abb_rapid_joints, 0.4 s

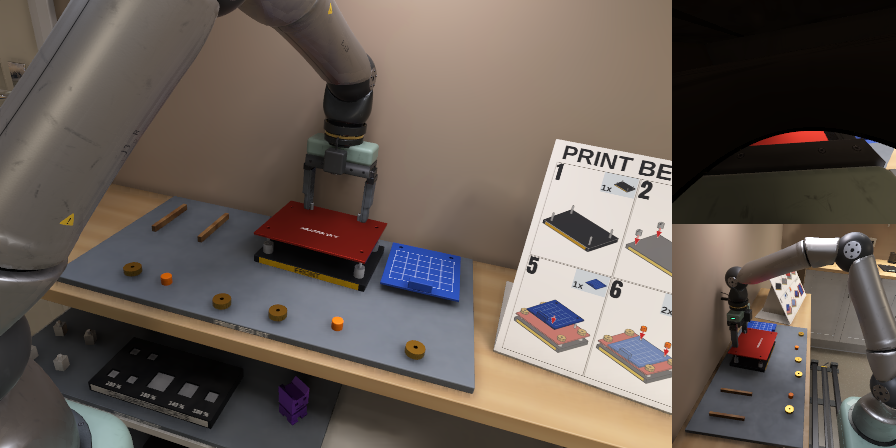R joints 48 31 36 92 -19 65 -3, 530 -209 932, -3 0 -100, -8 -100 0, 93. Torso joints 424. Camera -142 -354 1261, 87 18 -46, 25 -96 9
MoveAbsJ [48.4,30.8,35.6,92.0,-19.5,65.0,-3.4], vmax, fine, tool0;
g_MoveTo 93.2;
Set_torso [423.6];

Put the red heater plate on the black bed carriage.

MoveAbsJ [48.2,31.5,35.3,92.7,-19.9,63.8,-3.5], vmax, fine, tool0;
g_MoveTo 83.2;
